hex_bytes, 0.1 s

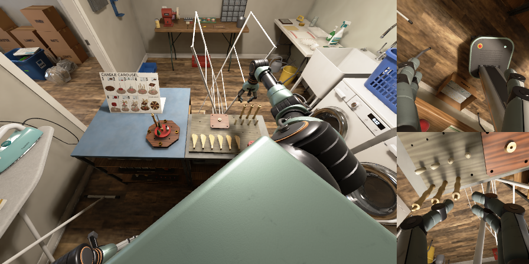R 306 590 665, 2 100 9, -96 -1 27, 28, tips 0 -23 146, 12 22 147, -12 21 147. L -310 673 -91, -4 100 -2, 81 4 59, 126, tips 0 75 145, 12 -74 147, -12 -74 147. Base. Camera 1597, 0 82 57, 100 0 0

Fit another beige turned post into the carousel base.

7F77E48458097F780FC7D800800800800800800800800800800800800800800800000800800800800800800800800800800800800
